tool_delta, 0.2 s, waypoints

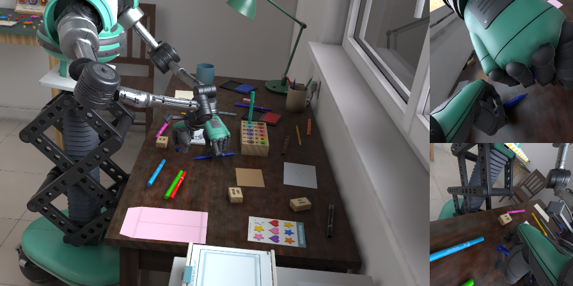R -56 741 1408, -1 100 -1, -45 0 90, 1, tips 17 36 106, 18 58 107, 6 45 63, -10 43 56, -22 41 51. L 49 776 1455, 2 100 1, -45 0 89, 0, tips 18 -40 101, 20 -54 101, 6 -43 71, -10 -40 63, -21 -40 56. Base. Camera 780, 3 44 90, 100 -8 0

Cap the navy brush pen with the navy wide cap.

R463500498499499503499t501508496i502491495m500499501r500499500l501499501 L469498500500500500515t498514506i497487506m500500502r500500503l500501502
